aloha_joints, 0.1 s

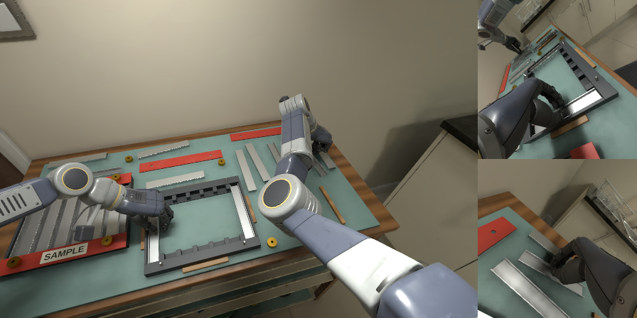R joints -16 67 56 36 -84 -73 68, 674 -303 888, 0 0 -100, 26 -97 0, 0, tips 15 40 124, 23 52 126, 6 53 125, -10 40 64, -21 39 58. L joints 63 85 -110 97 119 -48 -62, 422 184 893, -2 -2 -100, -18 98 -2, 9, tips 15 -35 124, 24 -59 125, 6 -59 125, -10 -41 59, -22 -41 54. Torso joints 594. Base. Camera 114 -5 1456, 69 -6 -72, -8 -100 0
[1.094, 1.491, -1.927, 1.688, 2.075, -0.831, -1.088, 0.09, 0.015, -0.035, 0.124, 0.024, -0.059, 0.125, 0.006, -0.059, 0.125, -0.010, -0.041, 0.059, -0.022, -0.041, 0.054, -0.283, 1.175, 0.975, 0.620, -1.459, -1.276, 1.189, 0.00, 0.015, 0.040, 0.124, 0.023, 0.052, 0.126, 0.006, 0.053, 0.125, -0.010, 0.040, 0.064, -0.021, 0.039, 0.058, 0.594, 0.000, 0.000, 0.000]

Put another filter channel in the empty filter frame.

[1.101, 1.510, -1.906, 1.701, 2.085, -0.849, -1.076, 0.09, 0.015, -0.035, 0.124, 0.024, -0.060, 0.125, 0.006, -0.059, 0.125, -0.010, -0.041, 0.061, -0.021, -0.041, 0.056, -0.285, 1.174, 0.976, 0.620, -1.459, -1.277, 1.190, 0.00, 0.016, 0.049, 0.121, 0.022, 0.046, 0.123, 0.005, 0.046, 0.122, -0.010, 0.040, 0.061, -0.020, 0.040, 0.055, 0.594, 0.000, 0.000, 0.000]
